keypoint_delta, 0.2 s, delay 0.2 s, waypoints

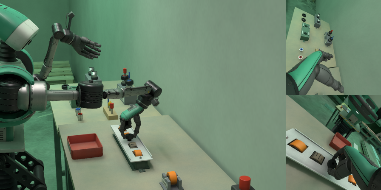R -53 724 1757, 0 100 0, -96 0 -27, 16, tips 16 26 124, 16 69 125, 6 45 63, -10 43 56, -22 41 51. L -212 420 2113, 94 34 -4, 12 -43 -89, 96, tips 15 12 123, 21 -106 124, 4 -106 125, -13 -107 122, -28 -104 102. Base. Camera 796, 0 30 96, 100 -1 0

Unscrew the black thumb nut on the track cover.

R499501502505499500496499496t501499500i500500500m500499501r500499500l501500501 L501500500 B500500500
